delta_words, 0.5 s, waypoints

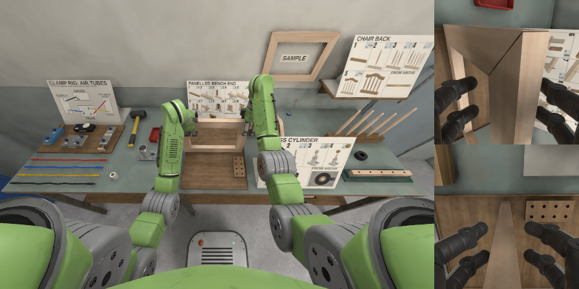R 152 570 507, -7 100 0, 1 0 -100, 40, tips 19 -28 147, 18 28 147, -18 28 147, -18 -28 147. L -124 536 514, 7 81 58, 0 -58 81, 66, tips 19 41 147, 18 -41 146, -18 -41 146, -18 41 146. Base. Head 0 54. Camera 784, 0 81 59, 100 0 0

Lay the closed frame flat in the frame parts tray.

R down 1 away 1 open 1t500500500i500500500m500500500r500500500 L right 62 up 12 near 9 tipaway 35 cw 1 open 1t500500500i500500500m500500500r500500500 B500500500 E500500
